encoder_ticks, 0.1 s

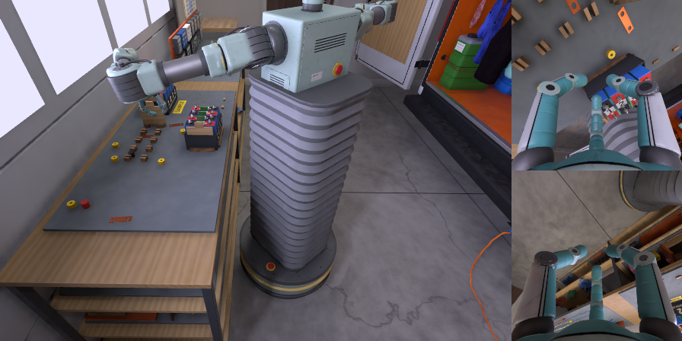R joints 112 86 -117 127 -124 101 118, 328 -421 232, 0 0 -100, 33 94 0, 34, tips 0 -25 146, 22 12 147, -22 12 147. L joints 58 71 -64 95 -110 92 -47, 452 400 184, 5 -33 -94, 78 -58 25, 34, tips 0 25 147, 21 -12 147, -21 -12 147. Torso joints 466. Base. Camera -625 749 729, 60 -49 -64, -63 -78 1
3317,3021,712,3487,640,3203,3396,34,0,-25,146,22,12,147,-22,12,147,2712,2858,1324,3128,793,3099,1516,34,0,25,147,21,-12,147,-21,-12,147,466,0,0,2048

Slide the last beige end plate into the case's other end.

3317,3022,711,3487,640,3202,3396,35,0,-25,146,22,13,147,-22,13,147,2833,2749,1232,3059,727,3173,1536,34,0,26,147,22,-13,147,-22,-13,147,466,0,0,2048
